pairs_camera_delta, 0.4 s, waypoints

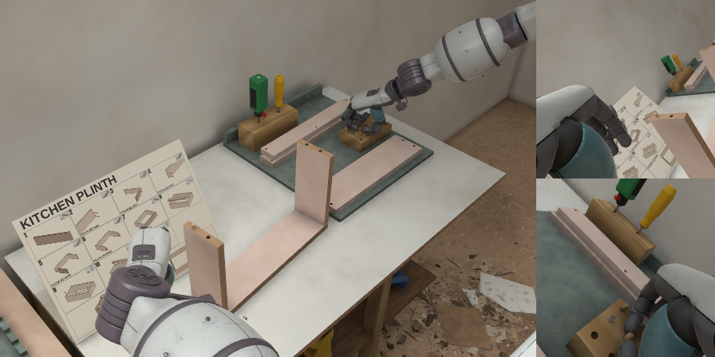R 285 -147 1806, -5 73 68, -90 -33 28, 1, tips 24 42 131, 27 73 134, 9 54 90. L -189 168 1021, -7 47 88, 15 88 -45, 50, tips 21 -23 153, 30 -94 154, 6 -93 155. Base. Camera 1078, 0 -77 -63

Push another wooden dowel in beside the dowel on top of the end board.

R: position x=+0 y=+1 z=+1 rotation rx=+0.1 ry=+0.0 rz=-0.1 grip=-1 thumb thumb_x=+0 thumb_y=+6 thumb_z=-1 index index_x=+0 index_y=-5 index_z=-1 middle middle_x=+0 middle_y=+0 middle_z=-6 | L: position x=+0 y=+0 z=+0 grip=+1 thumb thumb_x=+0 thumb_y=+0 thumb_z=+0 index index_x=+0 index_y=+0 index_z=+0 | base forward=+0 left=+0 turn_left=+0.1
